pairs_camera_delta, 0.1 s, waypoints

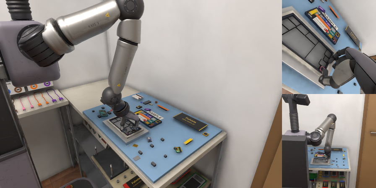R -51 160 731, -12 94 33, 84 -8 53, 11, tips 15 23 90, 14 56 91, 5 37 62, -8 33 55. Base. Camera 486, -2 -92 -40

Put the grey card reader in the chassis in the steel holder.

position x=+18 y=+2 z=-3 rotation rx=+0.6 ry=+5.1 rz=+0.0 grip=+8 thumb thumb_x=-1 thumb_y=-5 thumb_z=+0 index index_x=-1 index_y=+5 index_z=+0 middle middle_x=+0 middle_y=+0 middle_z=+0 ring ring_x=+0 ring_y=+0 ring_z=+0 | base forward=+0 left=+0 turn_left=+0.0
